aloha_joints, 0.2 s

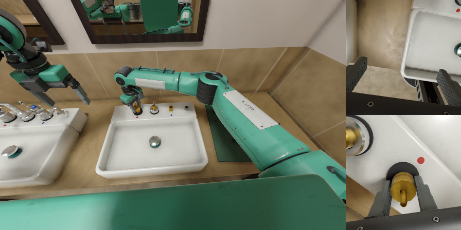R joints 85 -8 -91 62 85 -87 -163, 606 172 133, 0 0 -100, -80 59 0, 35. L joints 102 68 -77 122 -73 108 -123, 446 334 350, 0 0 -100, 0 -100 0, 110. Torso joints 644. Base. Camera 132 -3 629, 63 -5 -77, -8 -100 0
[1.780, 1.185, -1.345, 2.123, -1.278, 1.885, -2.150, 1.00, 1.476, -0.147, -1.595, 1.085, 1.489, -1.519, -2.840, 0.32, 0.644, 0.000, 0.000, 0.000]

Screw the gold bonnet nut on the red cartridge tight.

[1.780, 1.185, -1.345, 2.124, -1.278, 1.885, -2.150, 1.00, 1.473, -0.148, -1.589, 1.082, 1.485, -1.525, -2.720, 0.29, 0.644, 0.000, 0.000, 0.000]
